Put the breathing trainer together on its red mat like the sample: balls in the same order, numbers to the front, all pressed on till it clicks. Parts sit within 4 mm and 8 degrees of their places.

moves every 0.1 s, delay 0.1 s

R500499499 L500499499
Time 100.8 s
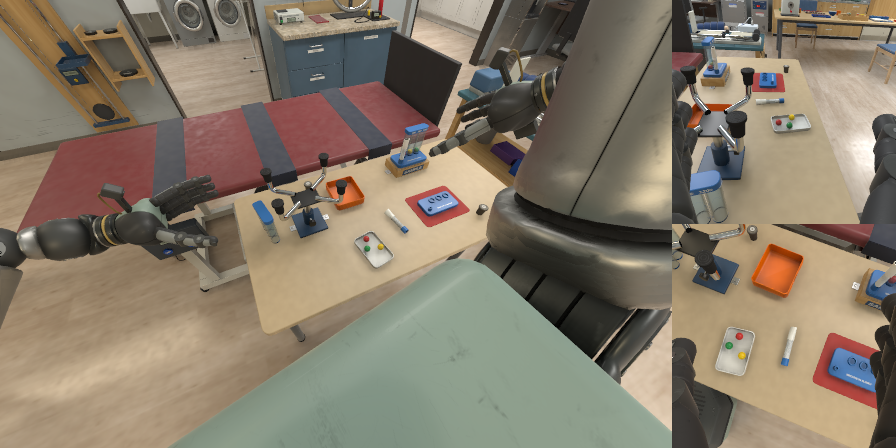C554 R568566358453573549566493575126t500425645i523574647m500574647r477574647e548469299 L437585320594506532532502405126t500576645i523426647m500426647r477426647e378592220 E468553

R500497499 L500497499
R501492499e499493501 L501492499e500492501
R501485498e500485502 L501485498e500484501
R501479498e500480502 L500479498e500479501
R500475498e498479499 L500474498e500478502
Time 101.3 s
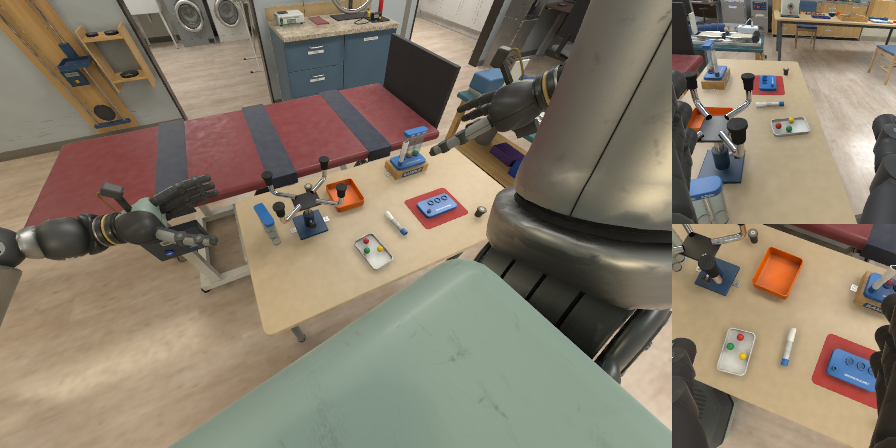C554 R568565358453574549566493575126t500425645i523574647m500574647r477574647e548469299 L437585320594506532532502405126t500576645i523426647m500426647r477426647e378592220 E468553

R500475499e498479498 L501475499e500478502
R500476499e498480500 L501477499e500479502
R500478499e499480501 L500479499e500479502
R501480499e500480502 L500479499e500478501
R501479499e500480501 L501479499e500479501
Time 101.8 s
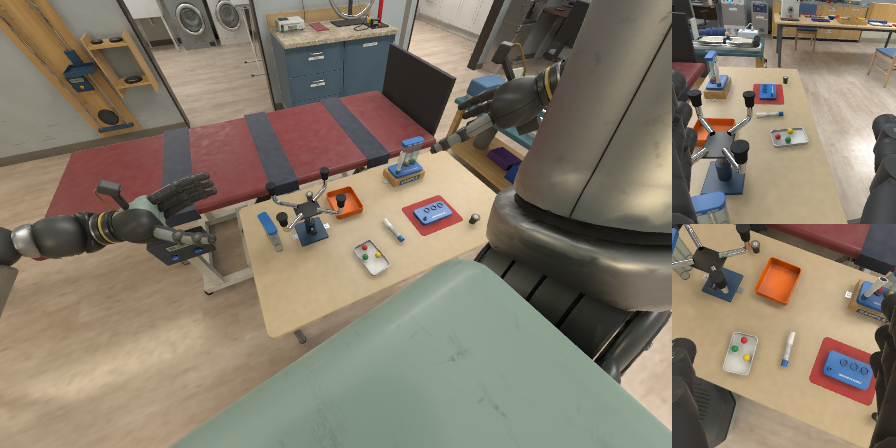C554 R568564358453574549566493575126t500425645i523574647m500574647r477574647e547469298 L437584320594506532532501405126t500576645i523426647m500426647r477426647e378592220 E468553

R501479498e499480501 L501479499e500479501
R500480498e499481502 L500480498e500480501
R500479499e499481501 L500479498e500479501
R500480499e500481501 L500480499e500480501
R500484498e500482503 L500484499e501481501
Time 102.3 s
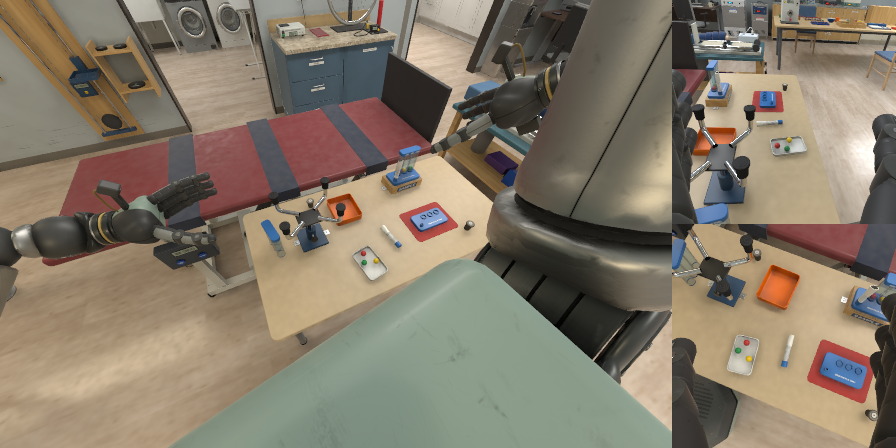C554 R568564358453574549566493575126t500425645i523574647m500574647r477574647e547469298 L437584320594506532532502405126t500576645i523426647m500426647r477426647e378592220 E468553

R501489499e501485505 L501489499e501484501
R501496499
hold
hold
hold
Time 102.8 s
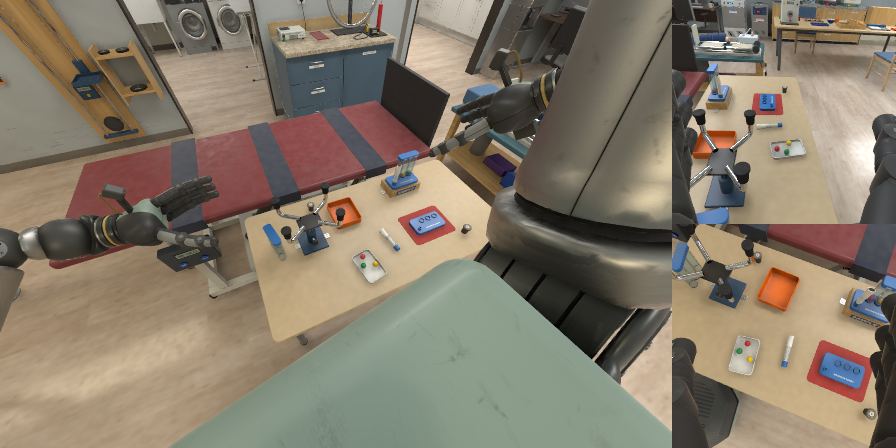C554 R568566358453574549566493575126t500425645i523574647m500574647r477574647e548469299 L437585320594506532532501405126t500576645i523426647m500426647r477426647e378593220 E468553

L500498498
B500499499
B501492492
B501482480
B502471467
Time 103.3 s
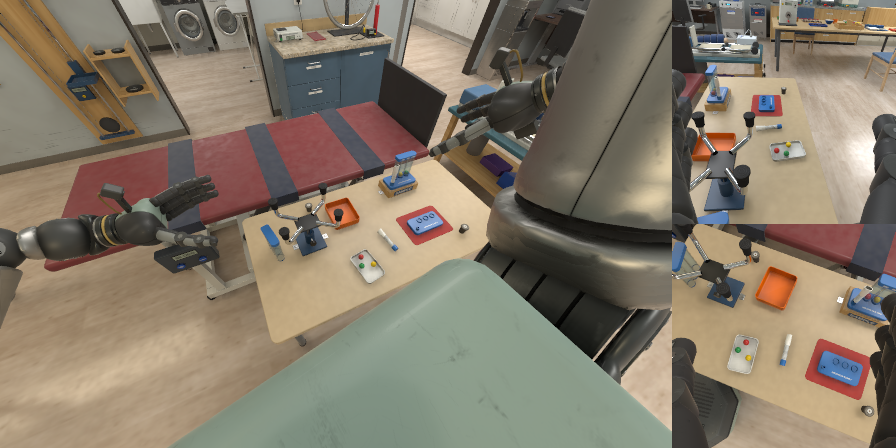C553 R568565358454574549566492575126t500425645i523574647m500574647r477574647e550469301 L437585320594506533532502405126t500576645i523426647m500426647r477426647e380593221 E468553

B502460456
B503451447
B502445441
B502440434
B502438431
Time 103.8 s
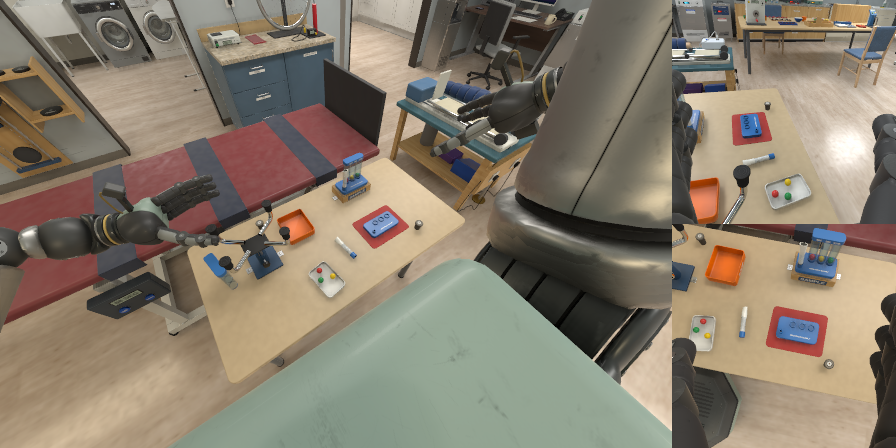C554 R568566358453574549566493575126t500425645i523574647m500574647r477574647e549469298 L437585319594506532532501405126t500576645i523426647m500426647r477426647e378593219 E468553

B502438431
B501439433
B501445439
B502450444
B502457452
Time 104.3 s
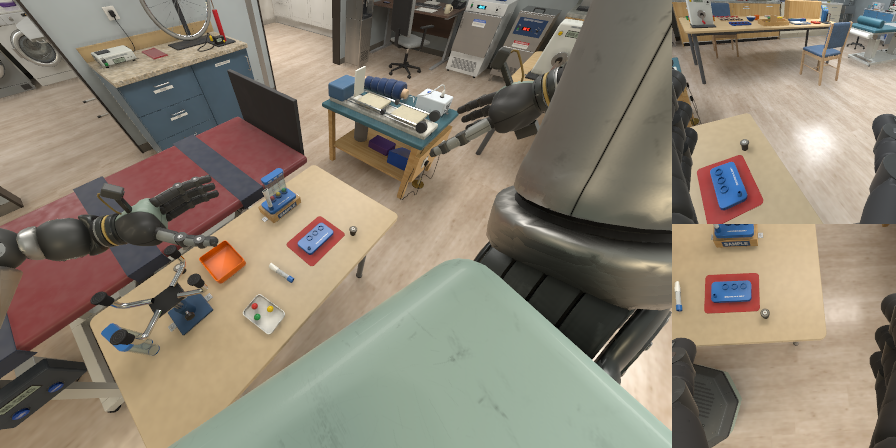C554 R568566358453573549566493575126t500425645i523574647m500574647r477574647e547469298 L437585319594507532532501405126t500576645i523426647m500426647r477426647e377593218 E468553

B502467463
B501478475
B501489487
hold
hold
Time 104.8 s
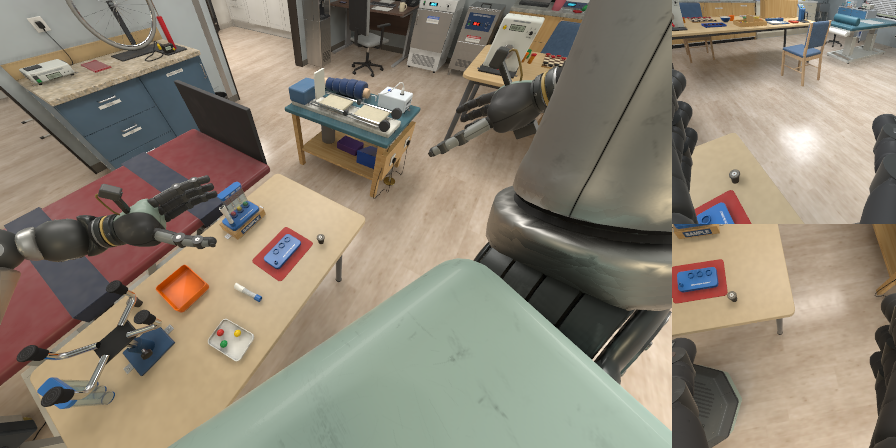C554 R567566358453573549566493575126t500425645i523574647m500574647r477574647e546469298 L436585319594507532532501405126t500576645i523426647m500426647r477426647e376592219 E468553

hold
hold
hold
hold
hold
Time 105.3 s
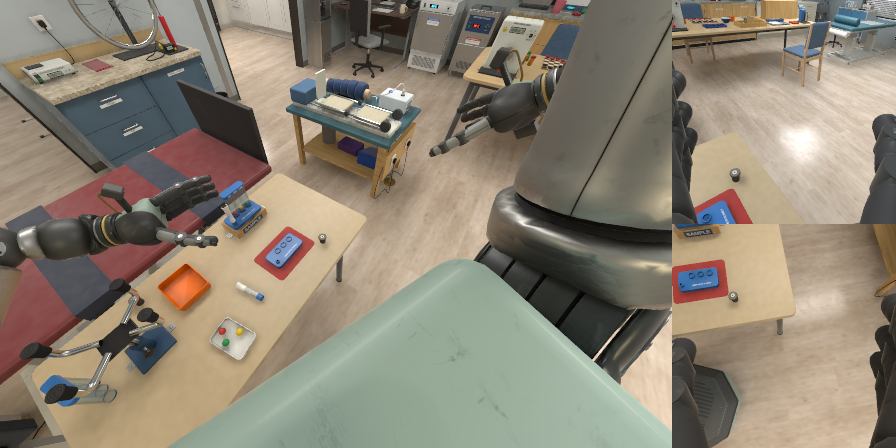C554 R568566358453574549566493575126t500425645i523574647m500574647r477574647e548469299 L437585320594506532532502405126t500576645i523426647m500426647r477426647e377593220 E468553

hold
hold
hold
Li500498499r500498499
Li500490495r500490495
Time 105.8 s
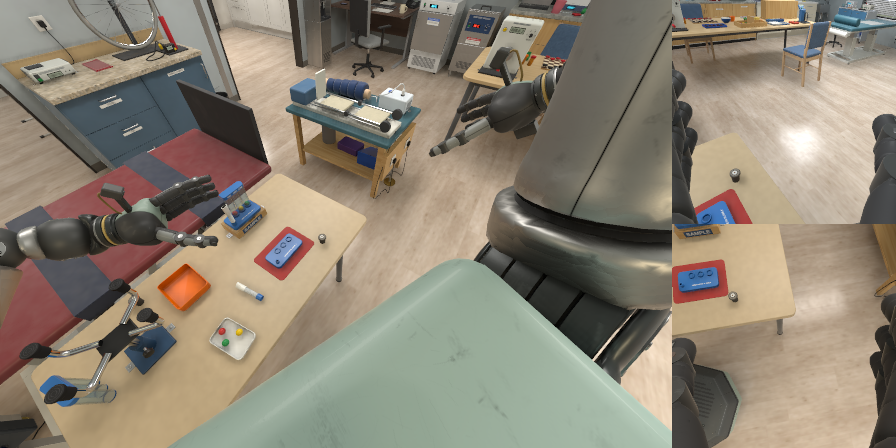C554 R568566358453574549566493575126t500425645i523574647m500574647r477574647e548469299 L437585320594506532532502405126t500576645i523426646m500426647r477426646e378593220 E468553

Li500486493r500486493
Li500480489r500480489
Li500484491r500484491
Li500487491r500487491
Li500490492r500490492
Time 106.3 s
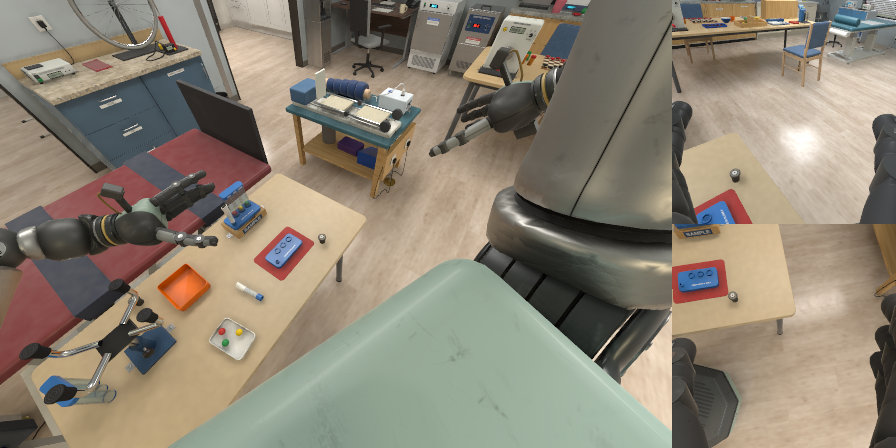C554 R568566358453574549566493575126t500425645i523574647m500574647r477574647e548469299 L437585320594506532532502405126t500576645i523403634m500426647r477403634e378593220 E468553

Li500495495r500495495
hold
L500507495499497503500t500496500i500497497m500504500r500497497
L498520489498492507500t500493500m500508500
L496534482497488511500t500490500m500510500
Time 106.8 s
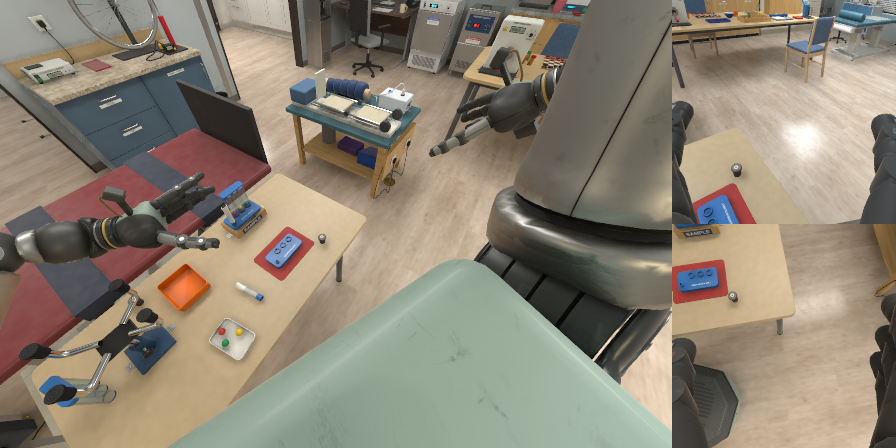C554 R568566358453574549566493575126t500425645i523574647m500574647r477574647e548469299 L436590318592512538538502407125t500572645i523401632m500430647r477401632e377594214 E468553

L494545476495485514500t500489500m500511500
L494550474494484514500t500490500m500511500
L494553474493484514500t500492500m500511500
L494556474492483514500t500494500i500497497m500511500r500497497
L494556475491484513500t500494500m500511500
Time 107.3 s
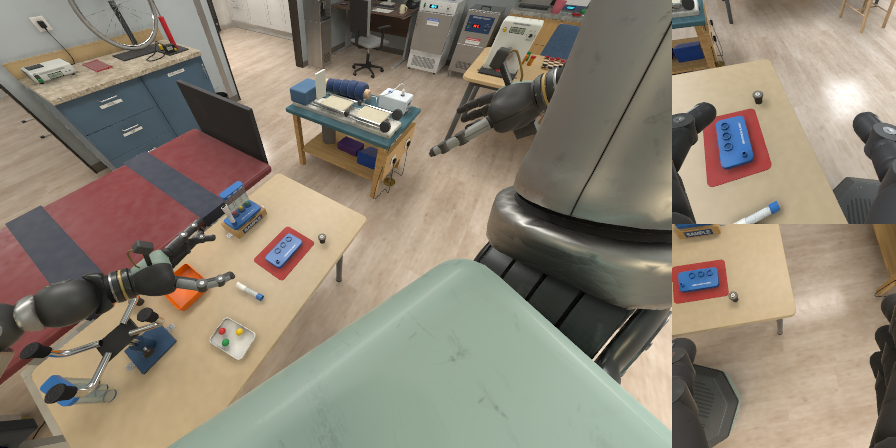C554 R568566358453574549566493575126t500425645i523574647m500574647r477574647e548469299 L432619306570540559563505422095t500559646i523401632m500446647r477400632e379597187 E468553

L494555475491485512500t500494499m500511500
L494555475490485511500t500493499m500511500
L494556476490485510500t500492499m500512500
L494557477489485510500t500491500m500512500e510504481
L495556478489485509500t500491500m500512500
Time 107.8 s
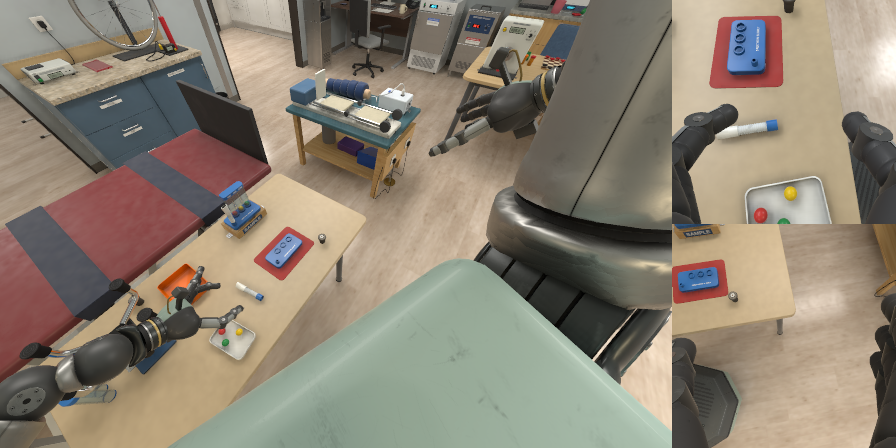C554 R568566359453574549566493575126t500425645i523574647m500574647r477574647e548470300 L427651293541563566581506442070t500550645i523401633m500462647r477401633e384597172 E468553

L495555479489485509500t500491500m500512500
L496551482489486508500t500491500m500507500
L497546485490488506500t500491500m500506500
L498539489492491504500t500490500m500504500
L499533493495494503500t500489500
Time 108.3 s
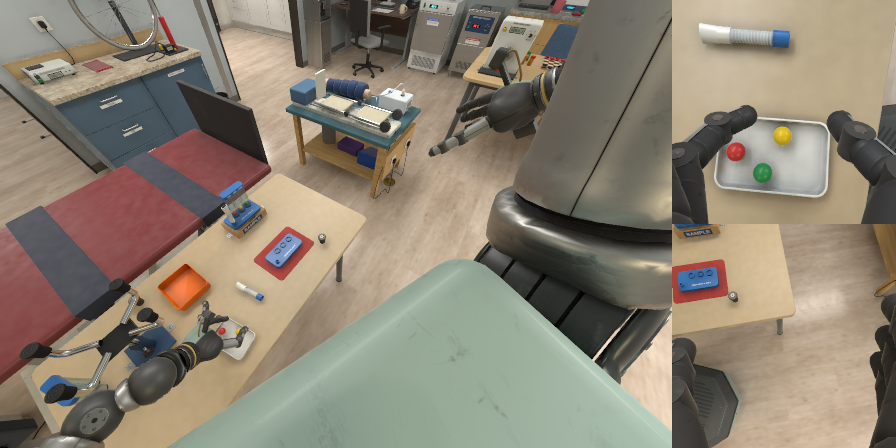C554 R568566359453574549566493575126t500425645i523574647m500574647r477574647e548470300 L424679285518579559592508462047t500539645i523401633m500474647r477401633e393606168 E468553

L500521496497497502500t500488500
L500508498t500495499m500508498
Lt500483495i500499499m500527489r500499499
Lt500498500i500496496m500499500r500496496
Lt500498500i500496496m500497501r500496496
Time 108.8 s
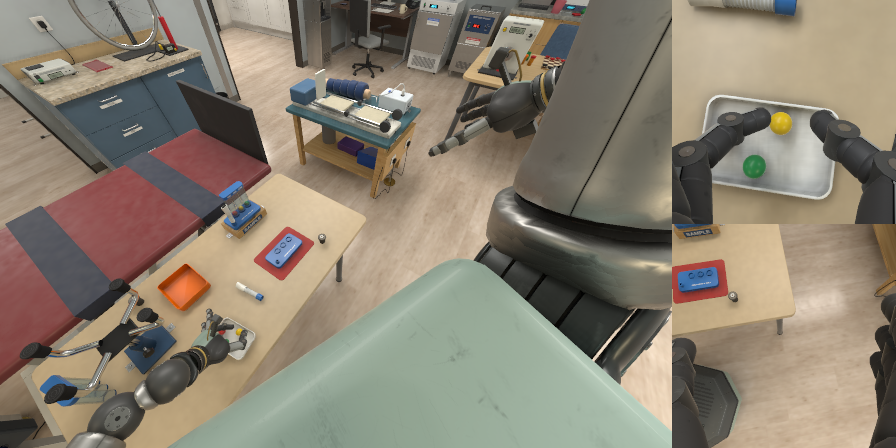C554 R568566359453574549566493575126t500425645i523574647m500574647r477574647e548470300 L424685284515581557593509464015t500524643i523402633m500491642r477402633e395608168 E468553

Lt500502502i500497498m500485505r500497498
hold
L500498499i500497497r500497497
Li500497497r500497497
hold
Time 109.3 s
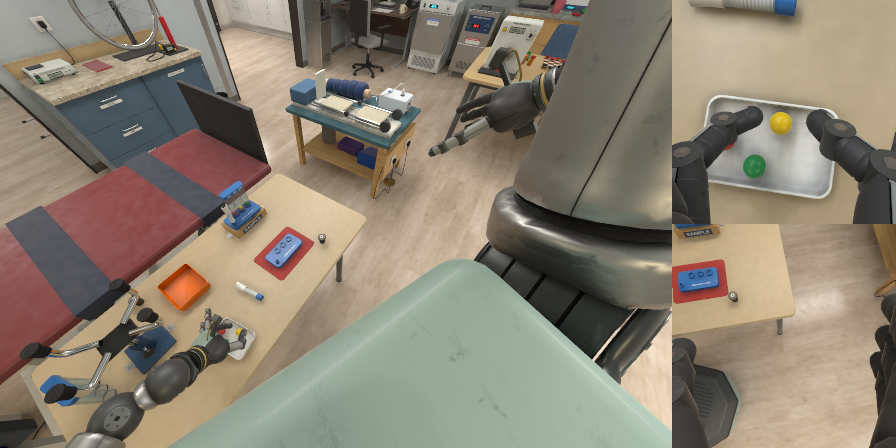C554 R568566359453574549566493575126t500425645i523574647m500574647r477574647e548470300 L424684284515581557593509464031t500526645i523399631m500477647r477399631e395608168 E468553

hold
L498509499
L496519499
L497521498
L499519499t500498500m500502500
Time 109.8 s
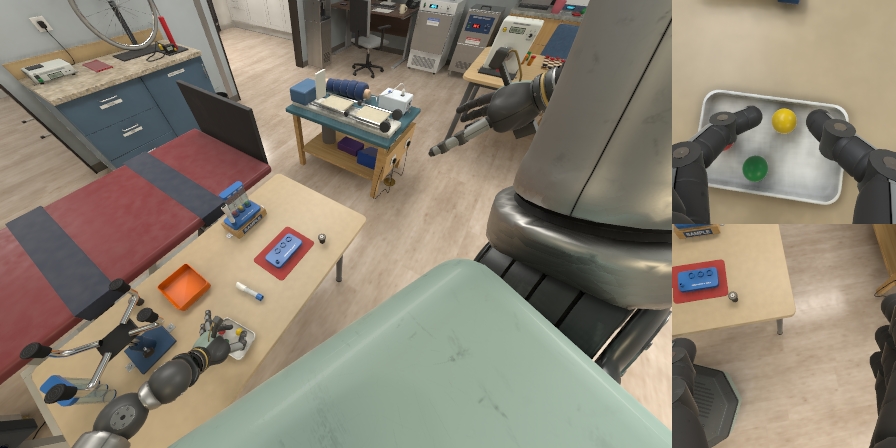C554 R568566359453574549566493575126t500425645i523574647m500574647r477574647e548470300 L423691283515581557593509464031t500526645i523398629m500477647r477398629e397610169 E468553

L500512499
L500506499t500495499i500504503m500507498r500504503
Lt500498500i500499500m500502500r500499500
Lt500497499i500501501m500504499r500501501
Lt500496499i500503503m500504499r500503503
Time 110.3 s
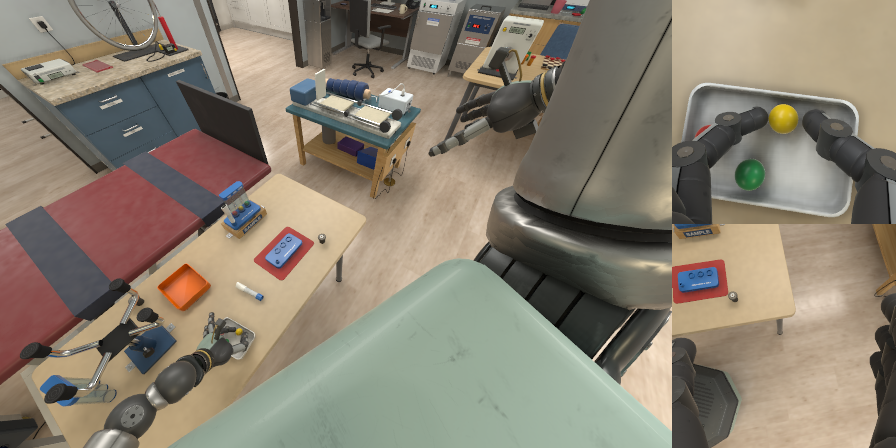C554 R568566359453574549566493575126t500425645i523574647m500574647r477574647e547470300 L423694284515580557593509464024t500523645i523398630m500481646r477398630e398611170 E468553

Lt500496499i500506505m500506499r500506505
Lt500496499i500506505m500505499r500506505
Li500506505r500506505
Lt500496499i500507505m500504499r500507505
hold
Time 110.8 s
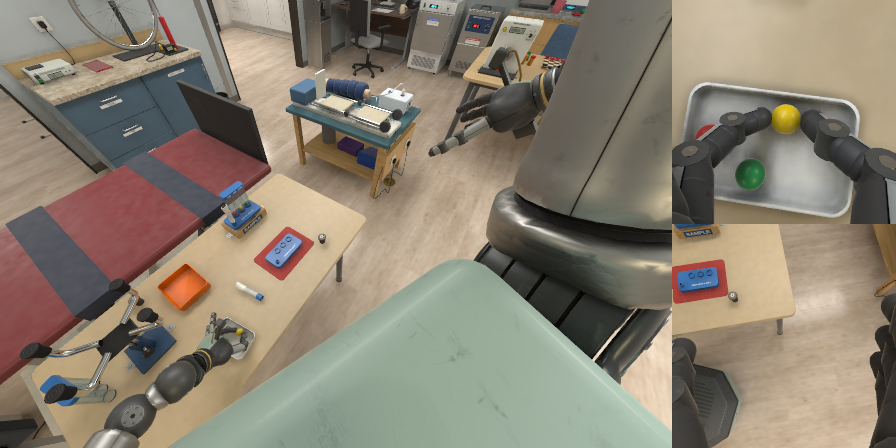C554 R568566359453574549566493575126t500425645i523574647m500574647r477574647e548470300 L423694283515581557593509464019t500520644i523406636m500484645r477406636e398611169 E468553

Li500503502r500503502
Li500503502r500503502
Li500503502r500503502
hold
hold
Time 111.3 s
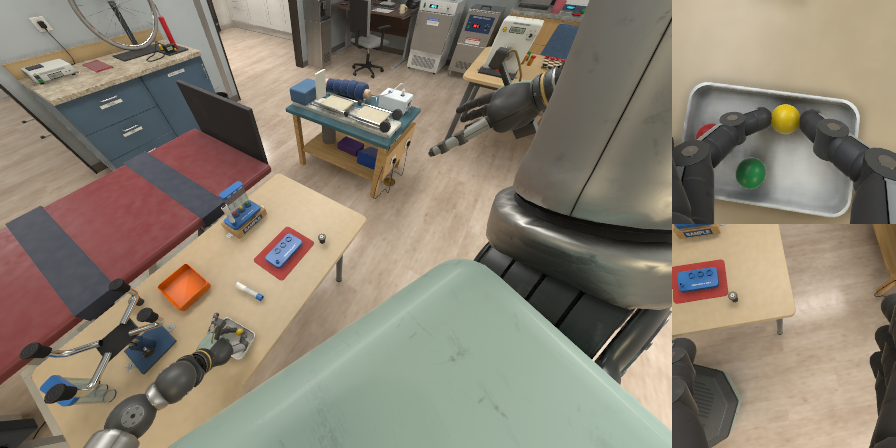C554 R568566359453574549566493575126t500425645i523574647m500574647r477574647e548470300 L423695283515581557593509464018t500520644i523412640m500484645r477412640e398611169 E468553

hold
hold
hold
hold
hold
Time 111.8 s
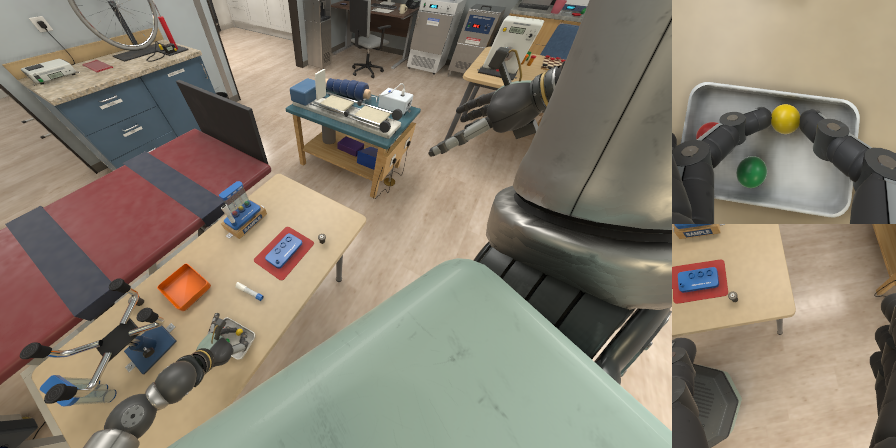C554 R568566359453574549566493575126t500425645i523574647m500574647r477574647e548470300 L423695283515581557593509464018t500520644i523412641m500484645r477412641e398611169 E468553

hold
L501487501e494495500
L502474505501499500500e491493502
L507472521501496499500t500498500m500502499
L513477537501493499500i500499499r500499499
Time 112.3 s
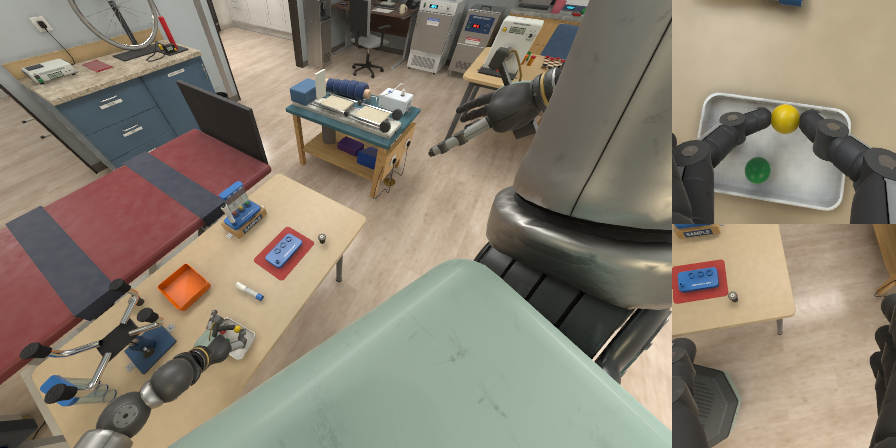C554 R568566359453574549566493575126t500425645i523574647m500574647r477574647e548470300 L424687288514580558594508466018t500520644i523412641m500484646r477412641e397611172 E468553

L516481548502492499500i500498498r500498498
L518484552502492498500
L518488554502492498500
L518491553502492499500
L518494552502492499500e521515547
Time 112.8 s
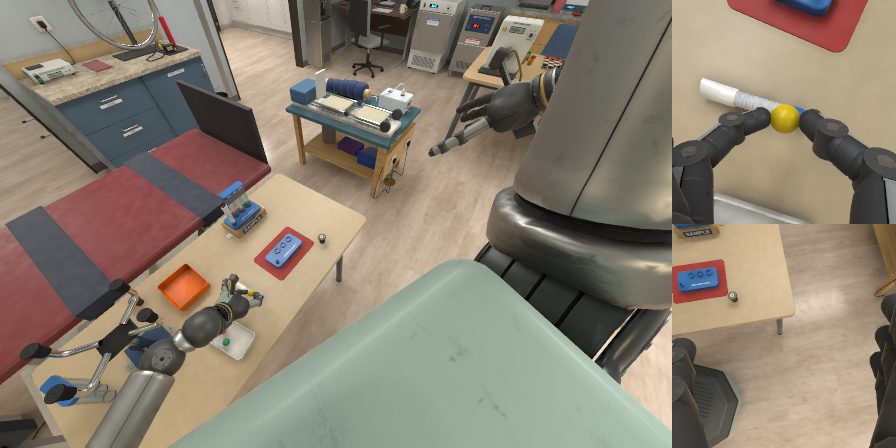C554 R568566358453574549566493575126t500425645i523574647m500574647r477574647e547470299 L434679316507578562598506481019t500520644i523411639m500483645r477411639e408624193 E468553

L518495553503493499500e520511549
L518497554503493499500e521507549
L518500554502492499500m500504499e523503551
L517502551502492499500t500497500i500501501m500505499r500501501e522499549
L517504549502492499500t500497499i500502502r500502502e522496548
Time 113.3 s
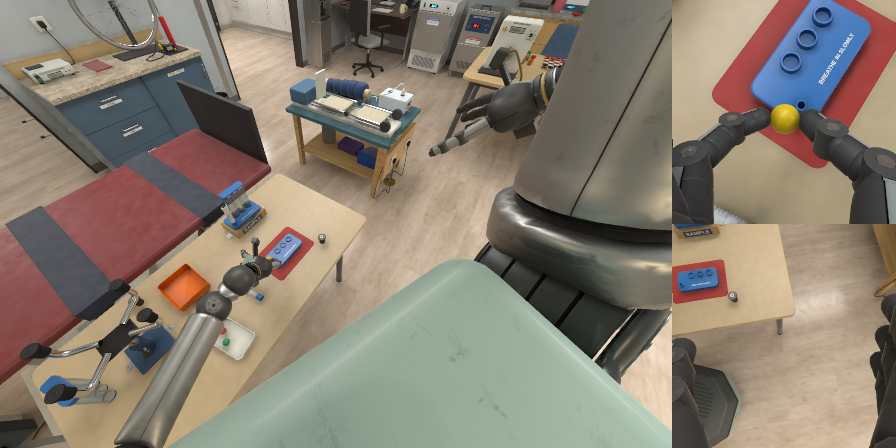C554 R568566358453574549566493575126t500425645i523574647m500574647r477574647e547469299 L444678346500575566600504495018t500520644i523410639m500484645r477410639e420627220 E468553

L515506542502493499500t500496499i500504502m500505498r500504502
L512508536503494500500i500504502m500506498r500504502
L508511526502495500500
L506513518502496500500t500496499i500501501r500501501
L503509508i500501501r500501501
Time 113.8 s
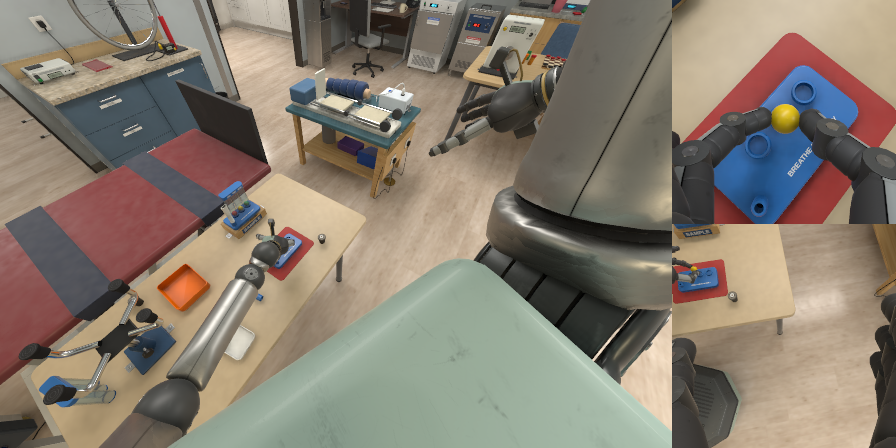C554 R568566358453574549566493575126t500425645i523574647m500574647r477574647e547469299 L450683365493573568600504506015t500519644i523415641m500486645r477415641e430623238 E468553

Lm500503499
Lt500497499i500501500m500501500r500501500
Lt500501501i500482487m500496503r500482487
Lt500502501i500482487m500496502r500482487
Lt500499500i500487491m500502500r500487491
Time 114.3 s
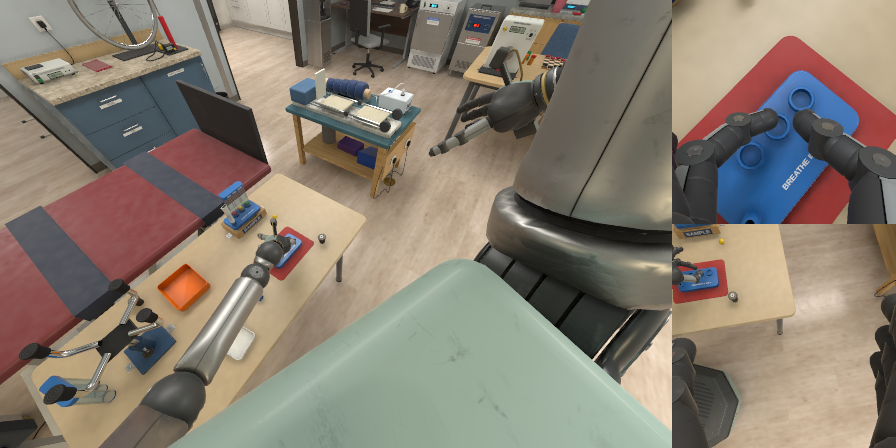C554 R568566358453574549566493575126t500425645i523574647m500574647r477574647e547469299 L450684365493573568600504506012t500516644i523404634m500486646r477404634e431623239 E468553

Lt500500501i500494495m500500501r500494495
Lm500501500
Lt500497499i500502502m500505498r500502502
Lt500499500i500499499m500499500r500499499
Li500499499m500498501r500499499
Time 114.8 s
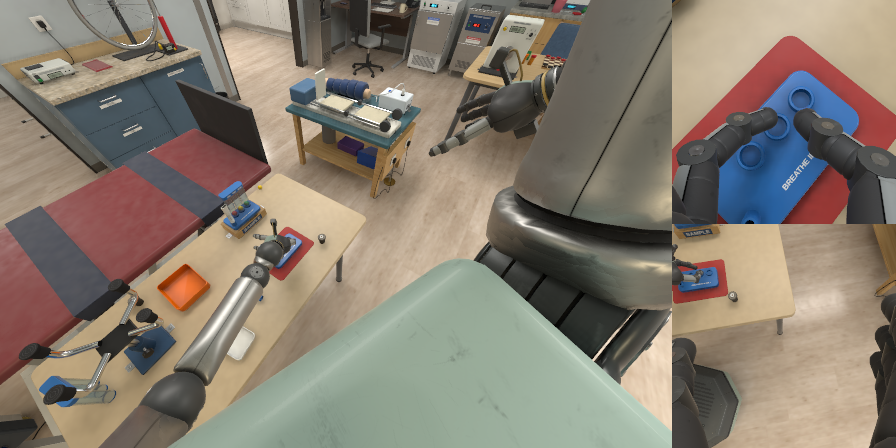C554 R568566358453574549566493575126t500425645i523574647m500574647r477574647e547469299 L450684365493573568600504506008t500515644i523399631m500490645r477399631e431623239 E468553

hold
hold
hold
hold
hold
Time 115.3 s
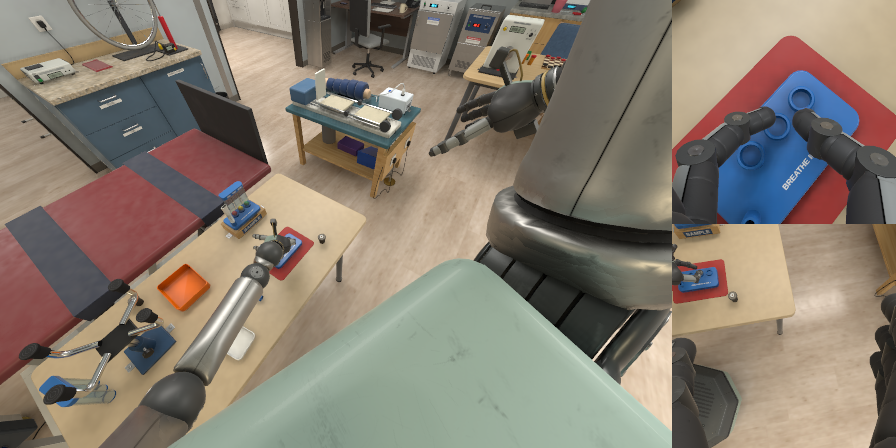C554 R568566358453574549566493575126t500425645i523574647m500574647r477574647e547469299 L450684365493573568600504506011t500515644i523398629m500486647r477398629e431623239 E468553

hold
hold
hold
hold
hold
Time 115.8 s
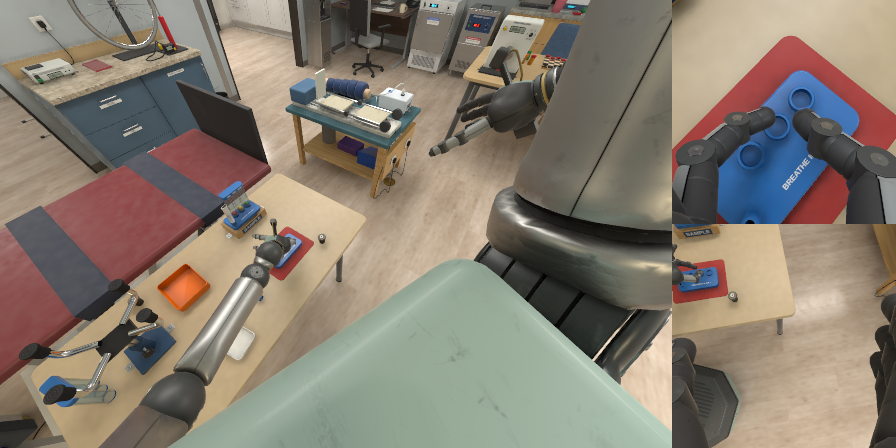C554 R568566358453574549566493575126t500425645i523574647m500574647r477574647e547469299 L450684365493573568600504506012t500515644i523398629m500486647r477398629e431623239 E468553

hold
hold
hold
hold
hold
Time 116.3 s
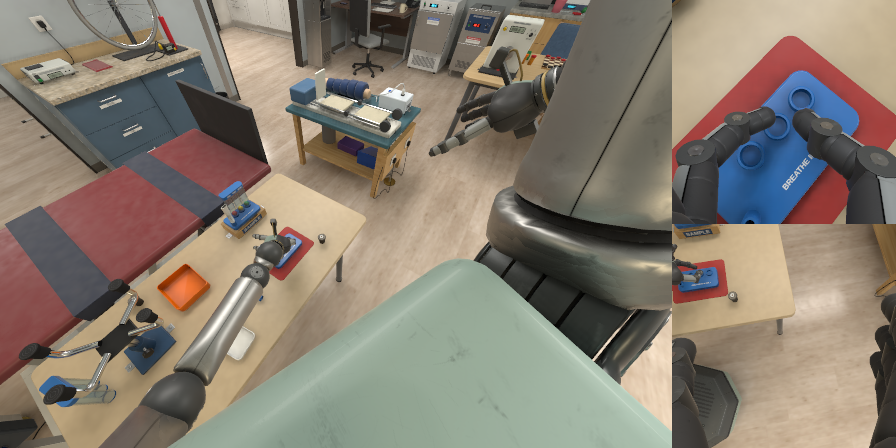C554 R568566358453574549566493575126t500425645i523574647m500574647r477574647e547469299 L450684365493573568600504506012t500515644i523398629m500486647r477398629e431623239 E468553

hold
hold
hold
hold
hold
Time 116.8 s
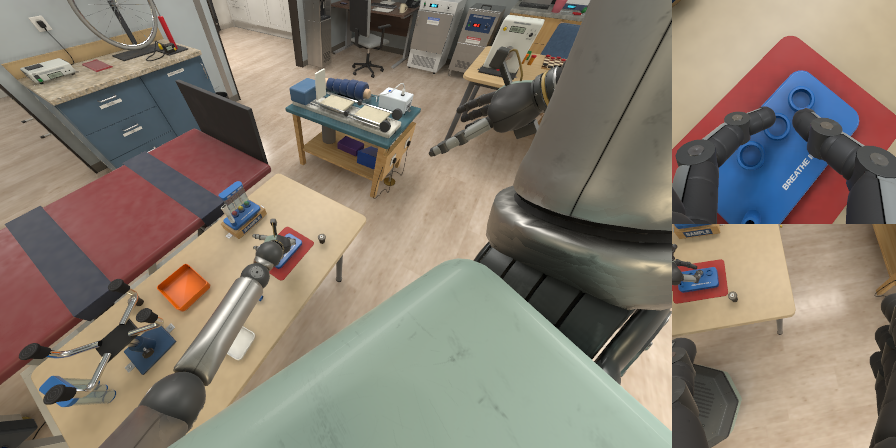C554 R568566358453574549566493575126t500425645i523574647m500574647r477574647e547469299 L450684365493573568600504506012t500515644i523398629m500486647r477398629e431623239 E468553

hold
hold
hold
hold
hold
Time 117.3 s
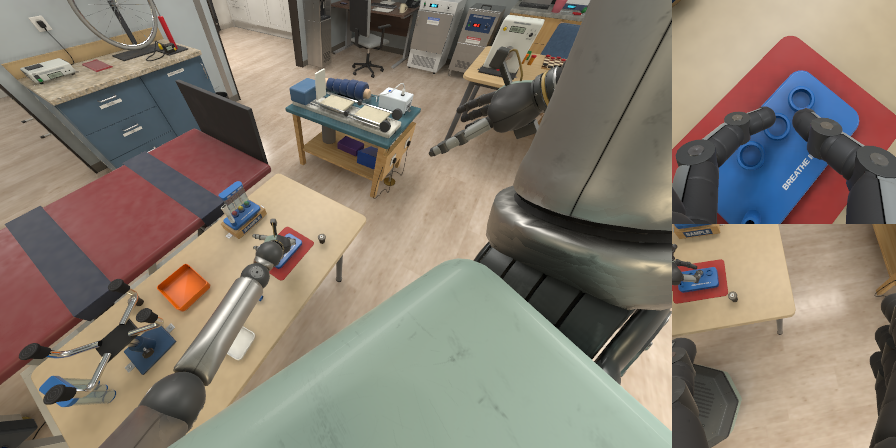C554 R568566358453574549566493575126t500425645i523574647m500574647r477574647e547469299 L450684365493573568600504506012t500515644i523398629m500486647r477398629e431623239 E468553

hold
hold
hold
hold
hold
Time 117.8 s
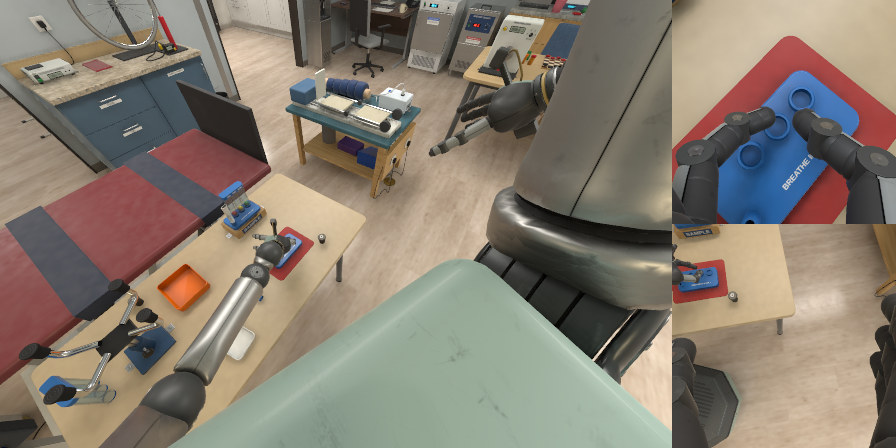C554 R568566358453574549566493575126t500425645i523574647m500574647r477574647e547469299 L450684365493573568600504506012t500515644i523398629m500486647r477398629e431623239 E468553

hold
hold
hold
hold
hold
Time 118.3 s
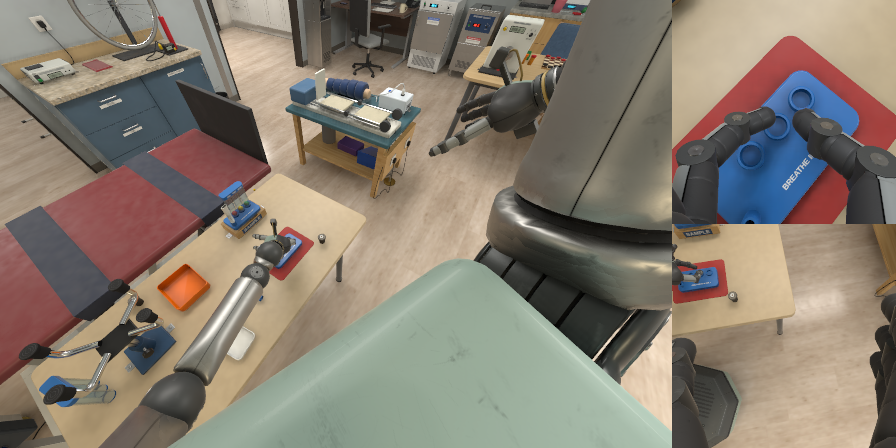C554 R568566358453574549566493575126t500425645i523574647m500574647r477574647e547469299 L450684365493573568600504506012t500515644i523398629m500486647r477398629e431623239 E468553

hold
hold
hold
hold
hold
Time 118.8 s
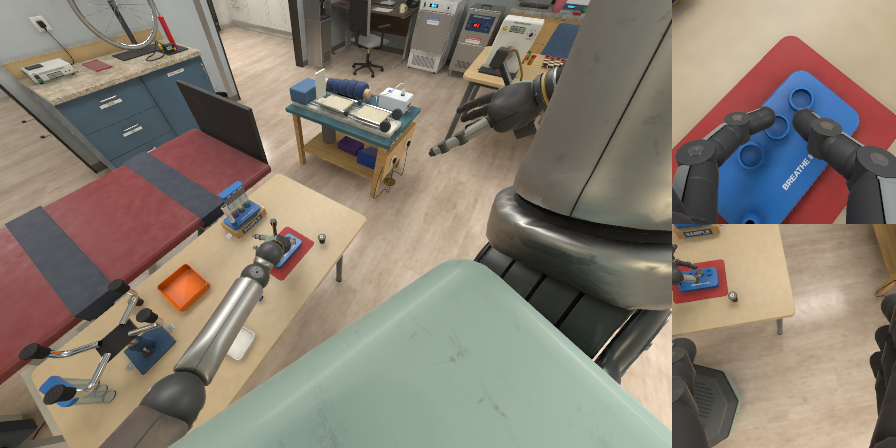C554 R568566358453574549566493575126t500425645i523574647m500574647r477574647e547469299 L450684365493573568600504506012t500515644i523398629m500486647r477398629e431623239 E468553

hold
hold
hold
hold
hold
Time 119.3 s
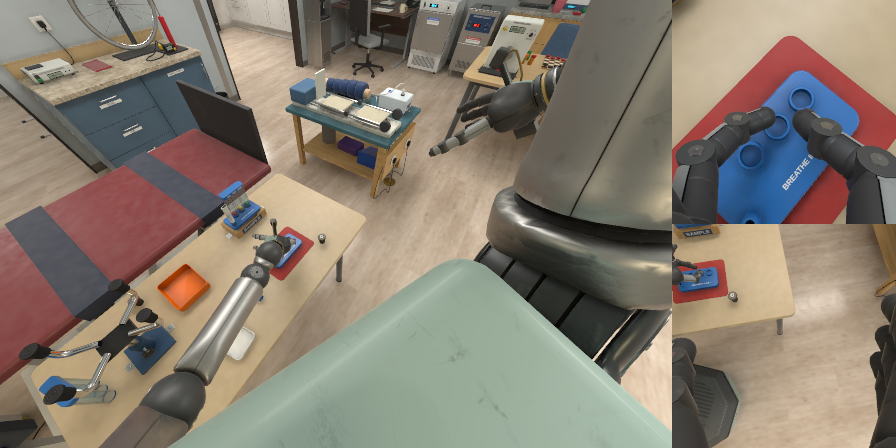C554 R568566358453574549566493575126t500425645i523574647m500574647r477574647e547469299 L450684365493573568600504506012t500515644i523398629m500486647r477398629e431623239 E468553

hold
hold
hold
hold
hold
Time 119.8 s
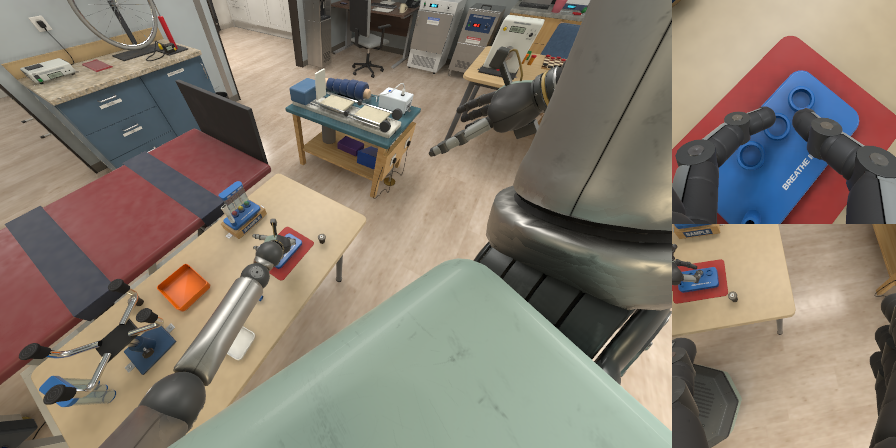C554 R568566358453574549566493575126t500425645i523574647m500574647r477574647e547469299 L450684365493573568600504506012t500515644i523398629m500486647r477398629e431623239 E468553

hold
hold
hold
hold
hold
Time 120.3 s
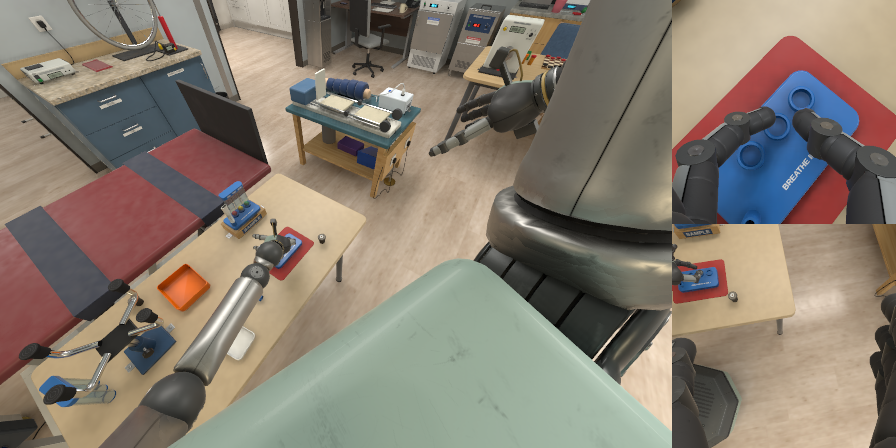C554 R568566358453574549566493575126t500425645i523574647m500574647r477574647e547469299 L450684365493573568600504506012t500515644i523398629m500486647r477398629e431623239 E468553

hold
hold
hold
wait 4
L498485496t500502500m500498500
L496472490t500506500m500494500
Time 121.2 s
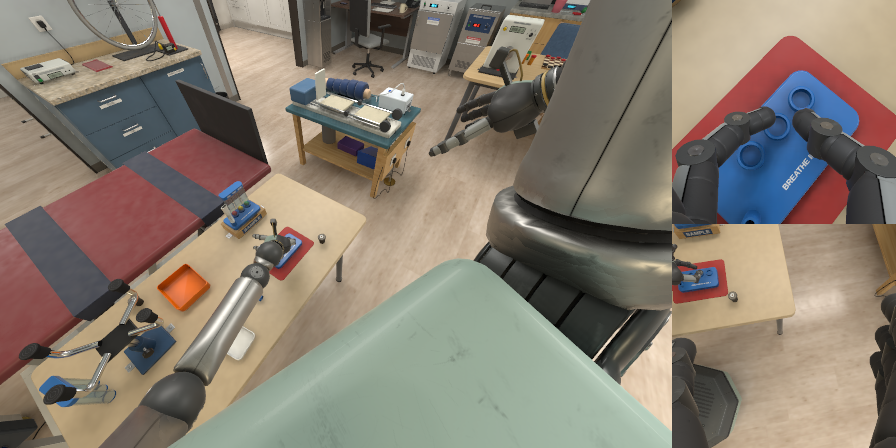C554 R568566358453574549566493575126t500425645i523574647m500574647r477574647e547469299 L450682365493573568600504506012t500516644i523398629m500486647r477398629e430624238 E468553

L489474472500501500500t500509500m500491500e480506473
L482484454500502501500t500509500m500491500e473509457
L477491444500503501500m500494500e472508446
L476495440501503501500e474504443
L477497439501502501500e475499441
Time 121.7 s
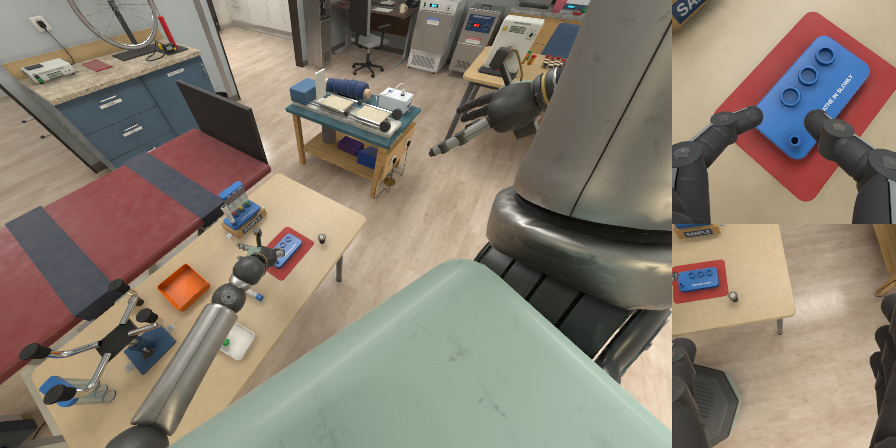C554 R568566358453574549566493575126t500425645i523574647m500574647r477574647e548469299 L440673341494572569600505503031t500525645i523398629m500476647r477398629e417627214 E468553

L478499440500502501500e476495442
L478501441500502501500e477489444
L477502441500502501500e476483444
L477504441500503500500e477477445
L478506440500503500500e477471446
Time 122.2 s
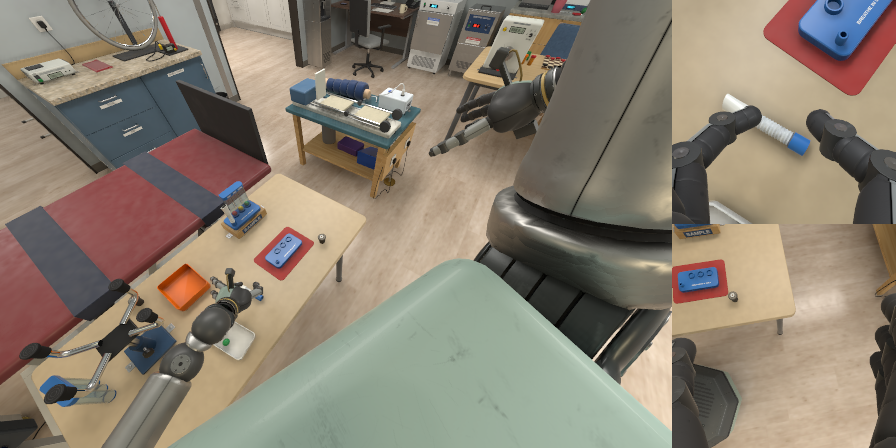C554 R568566358453574549566493575126t500425645i523574647m500574647r477574647e548470299 L427675309496572569600507499032t500526645i523398629m500476647r477398629e403620182 E468553

L478507441501502501500e478467450
L479508444501502501500e480465456
L481509451500502501500e484466465
L484510458500502501500e488470473
L489514470e494482484
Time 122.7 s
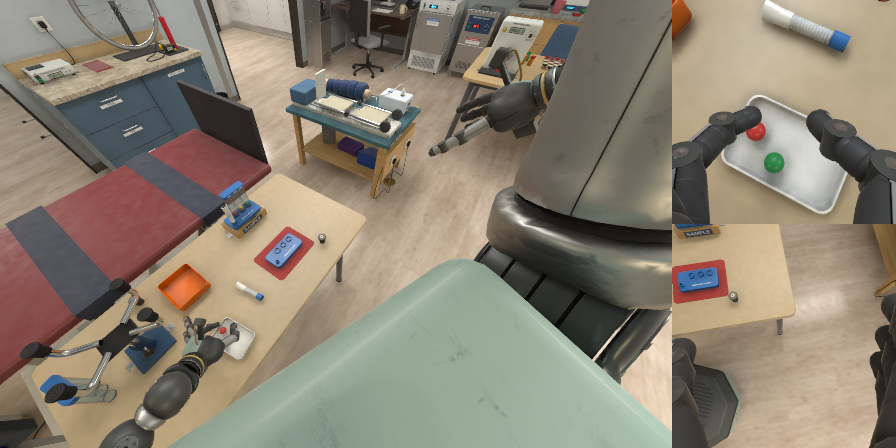C554 R568566359453574549566493575126t500425645i523574647m500574647r477574647e548470300 L416680281498572570600508495032t500526645i523398629m500476647r477398629e394602160 E468553

L493518480
L497512490
hold
hold
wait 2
E502500
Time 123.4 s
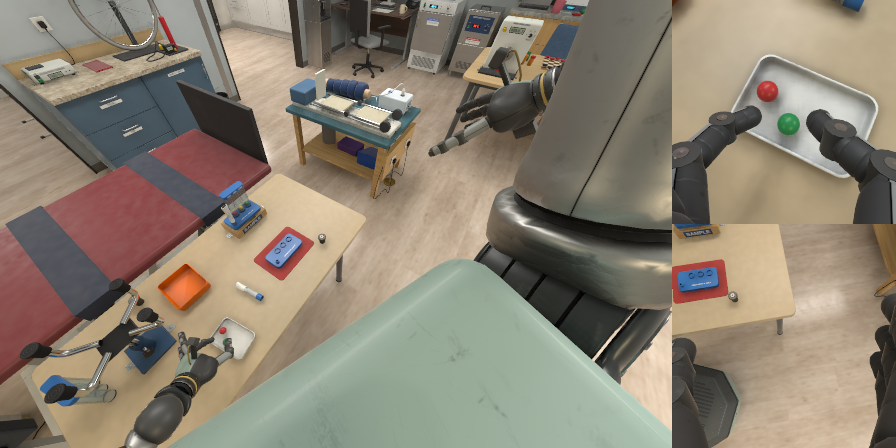C554 R568566359453574549566493575126t500425645i523574647m500574647r477574647e548470300 L414685275498572570600508495032t500526645i523398629m500476647r477398629e393599158 E468553

E516500
E543500
E576500
E607500
E630500
E641500
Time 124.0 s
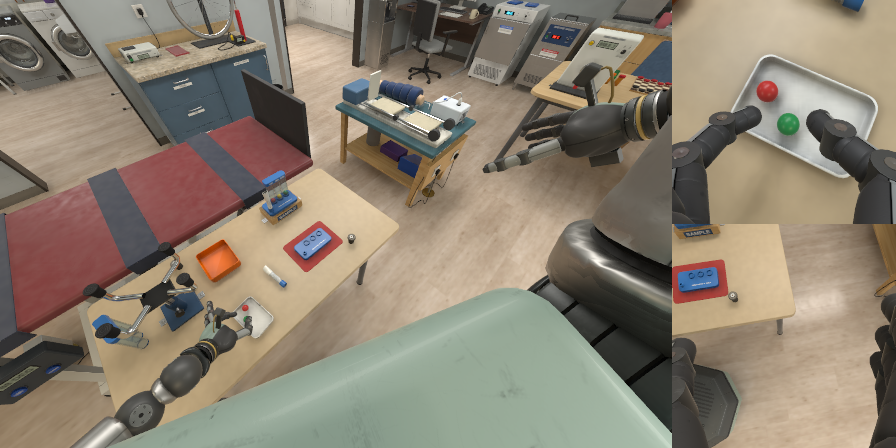C554 R609566329472574562587493548126t500425645i523574647m500574647r477574647e570470280 L436685302521572566592508461032t500526645i523398629m500476647r477398629e377600199 E488553

E641500
E627500
E602500
E567500
hold
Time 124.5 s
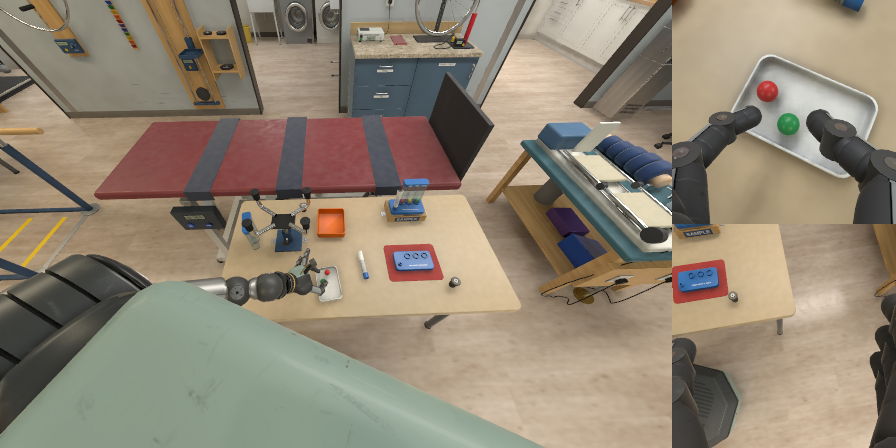C554 R649566238518574565598493482126t500425645i523574647m500574647r477574647e588470225 L499685327559572538547508412032t500526645i523398629m500476647r477398629e387600285 E527553

hold
hold
hold
hold
hold
L500501499
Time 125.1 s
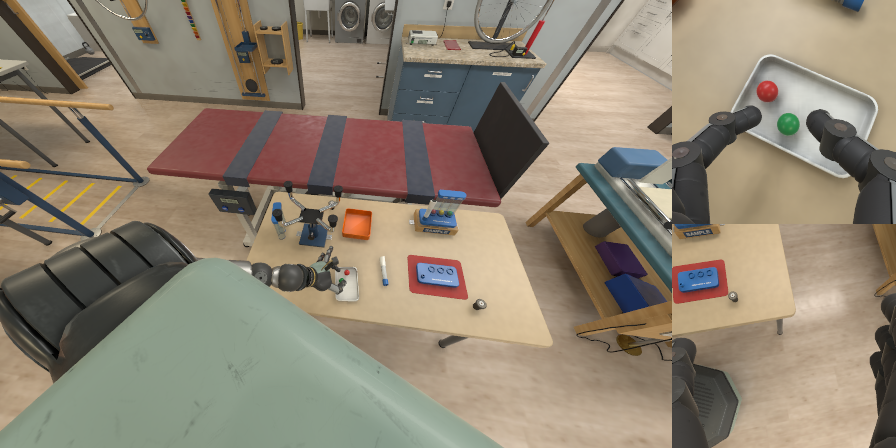C554 R649566226523574564596493474126t500425645i523574647m500574647r477574647e588470218 L507685327561572533540508409032t500526645i523398629m500476647r477398629e392600294 E532553

L501509499
L502518499
L502521499
L501520500t500499500m500502500
L500512500t500500501m500501500
